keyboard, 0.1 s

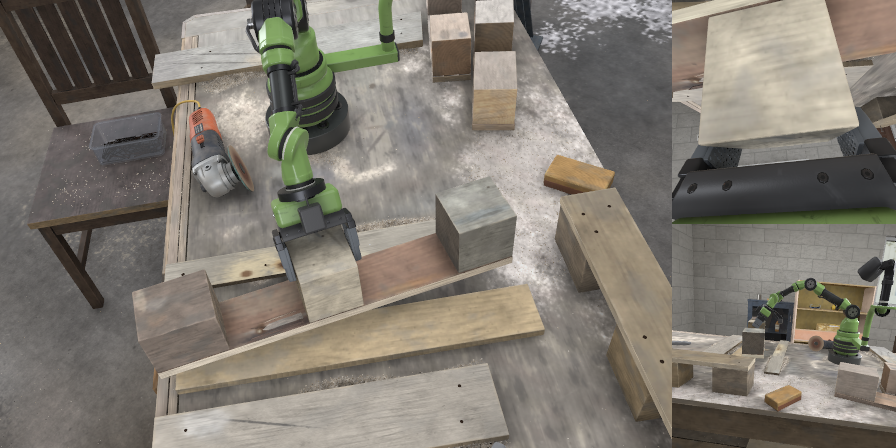R -117 759 620, 16 85 -51, 96 0 30, 89. Camera 921, -9 74 67, 99 13 0

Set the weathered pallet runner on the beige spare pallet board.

> d2 f10 s7 e3 x10
